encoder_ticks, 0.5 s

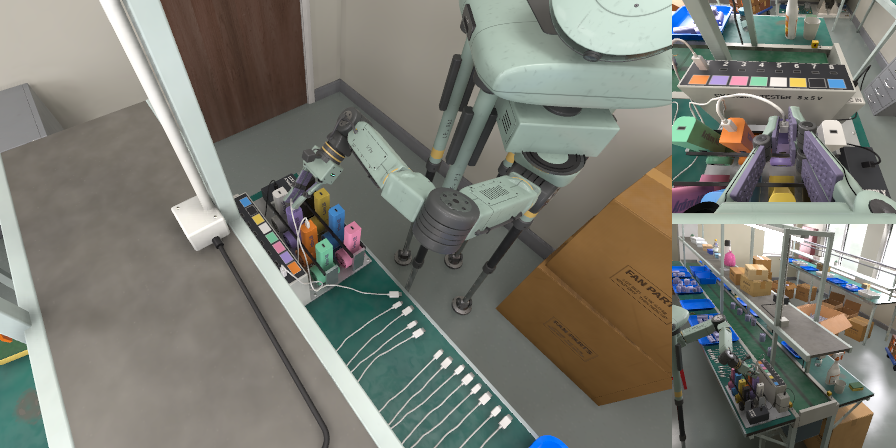R joints 44 110 92 114 120 95 -109, 256 -583 202, 49 -59 -64, -75 -66 2, 11. Torso joints 620. Base. Camera 831 -431 928, -57 -4 -82, -8 100 0
2548,3301,3097,3340,3416,3133,804,11,620,0,0,2048

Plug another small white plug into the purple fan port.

2550,3298,3100,3340,3418,3133,801,26,621,0,0,2048
